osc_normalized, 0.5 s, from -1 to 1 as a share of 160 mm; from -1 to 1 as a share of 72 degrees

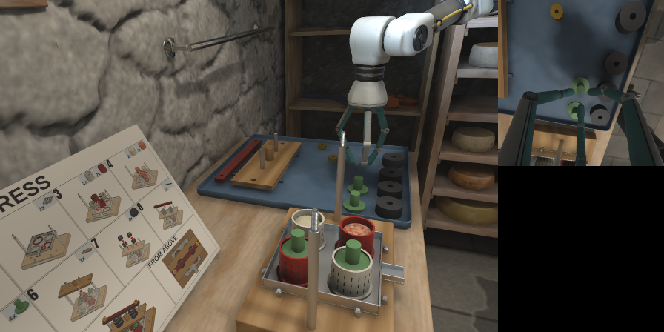R 422 -333 89, 0 0 -100, -92 38 0, 31, tips 0 -22 199, 19 11 199, -19 11 199. Base. Camera 432 450 453, 31 -85 -43, -95 -31 -6

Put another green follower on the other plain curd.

[0.001, -0.003, -0.031, 0.003, 0.004, -0.007, 0.64, 0.000, 0.000, 0.000, 0.000, 0.000, 0.000, 0.000, 0.000, 0.000, 0.000, 0.000, 0.000]
